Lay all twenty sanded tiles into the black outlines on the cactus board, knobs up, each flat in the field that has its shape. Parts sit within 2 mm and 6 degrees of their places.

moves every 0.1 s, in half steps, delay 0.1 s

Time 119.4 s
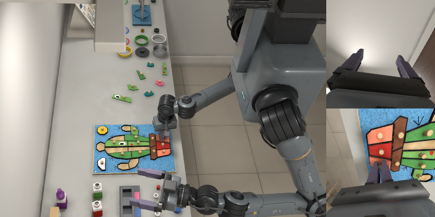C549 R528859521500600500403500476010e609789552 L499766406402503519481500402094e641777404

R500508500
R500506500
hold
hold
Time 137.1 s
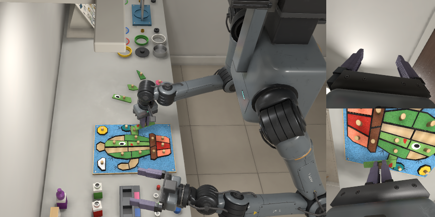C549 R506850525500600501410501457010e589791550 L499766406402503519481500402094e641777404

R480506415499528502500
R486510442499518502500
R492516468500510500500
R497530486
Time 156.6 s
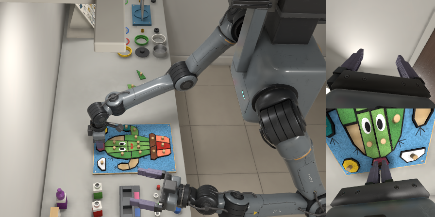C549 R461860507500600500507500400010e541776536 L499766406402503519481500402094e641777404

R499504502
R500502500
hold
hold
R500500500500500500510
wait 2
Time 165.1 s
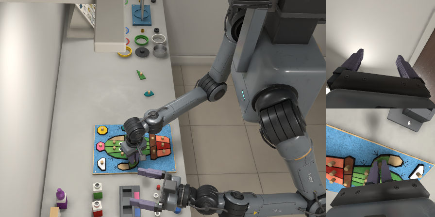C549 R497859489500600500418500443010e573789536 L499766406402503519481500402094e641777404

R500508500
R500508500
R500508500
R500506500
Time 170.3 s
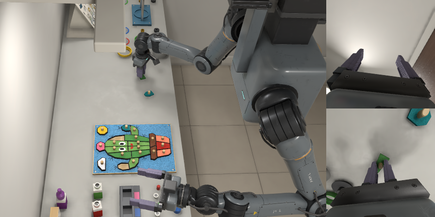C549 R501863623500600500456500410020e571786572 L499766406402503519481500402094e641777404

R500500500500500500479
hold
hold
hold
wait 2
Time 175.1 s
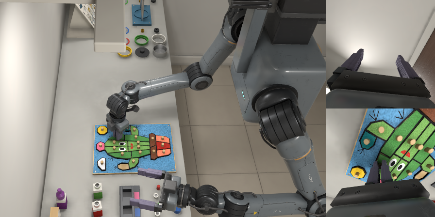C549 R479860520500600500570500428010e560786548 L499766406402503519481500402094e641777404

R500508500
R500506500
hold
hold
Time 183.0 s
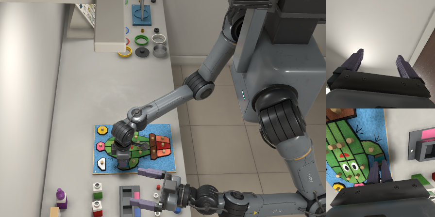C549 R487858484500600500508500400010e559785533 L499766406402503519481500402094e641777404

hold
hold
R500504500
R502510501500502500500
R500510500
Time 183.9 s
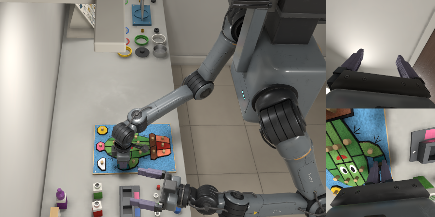C549 R487861484500600500507500400010e559785533 L499766406402503519481500402094e641777404

hold
hold
R500502500499500502510
hold
hold
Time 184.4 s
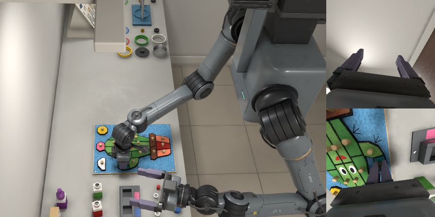C549 R487861484500600500507500400010e559785533 L499766406402503519481500402094e641777404

hold
hold
hold
R500488500500500500520
R500464500
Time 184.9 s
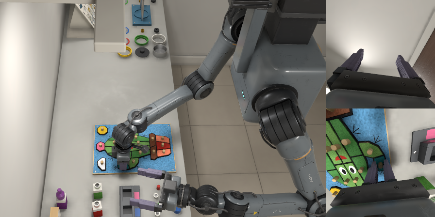C549 R487861484500600500507500400027e559785533 L499766406402503519481500402094e641777404

R502450505
R507452518500504500500
R517462542500512500500
R525472568501518498500
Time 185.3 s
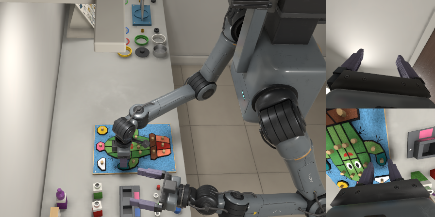C549 R488851487499600500505500400040e565787535 L499765406402503519481500402094e641777404

R534482589501524498500
R538494604500528500500
R543498612500530500500
R544498615501532498500
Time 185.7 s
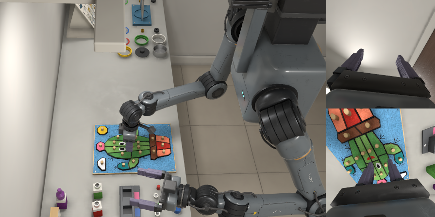C549 R495848507500600499486499401040e581791542 L499766406402503519481500402094e641777404

R541492611500532500500
R541484611502530501500e564500504
R543478612503530499500e557498494
R543478612501532498500
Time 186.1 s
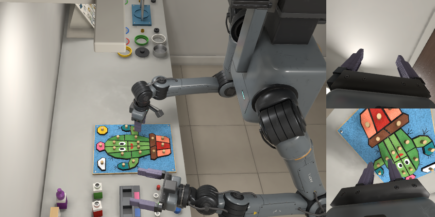C549 R505845532500600500463500407040e595791543 L499766406402503519481500402094e641777404

R541480607500530500500
R538480599500528500500
R531482583503524499500
R520488559503516499500
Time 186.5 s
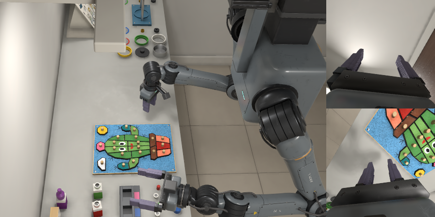C549 R513841552500600499445499416040e602790540 L499766406402503519481500402094e641777404

R512494533500508500500
R503498512500504500500
hold
hold
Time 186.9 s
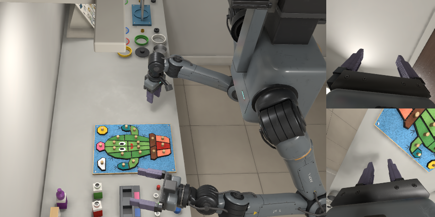C549 R516839561500600500438500421040e603790538 L499766406402503519481500402094e641777404

hold
hold
hold
hold
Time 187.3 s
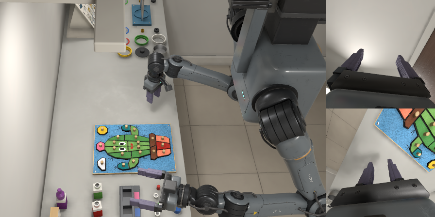C549 R516839561500600500438500421040e603790538 L499766406402503519481500402094e641777404

hold
hold
hold
hold
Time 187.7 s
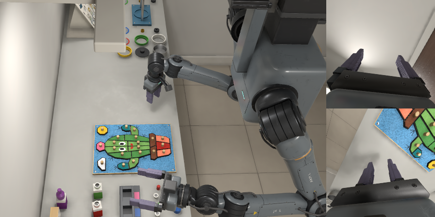C549 R516839561500600500438500421040e603790538 L499766406402503519481500402094e641777404

hold
hold
hold
hold
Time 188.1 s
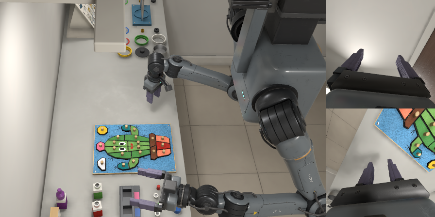C549 R516839561500600500438500421040e603790538 L499766406402503519481500402094e641777404

done
